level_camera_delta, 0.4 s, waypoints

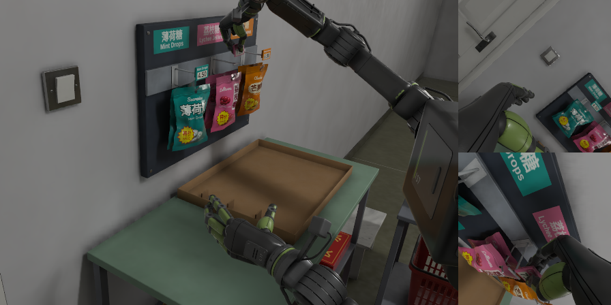R 37 213 1229, 25 89 39, -84 0 54, 4, tips 14 36 123, 24 54 126, 6 56 125, -10 43 56, -22 42 51. L 52 409 658, -6 -2 100, 99 10 6, 96, tips 15 12 123, 21 -106 124, 4 -106 125, -13 -107 122, -28 -104 102. Base. Camera 699, 3 41 91, 100 -6 0

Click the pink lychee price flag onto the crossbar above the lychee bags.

R501516501502500512496t512552460i492468480m498470479r500500500l501499500 L500500500500500500500 B500500500
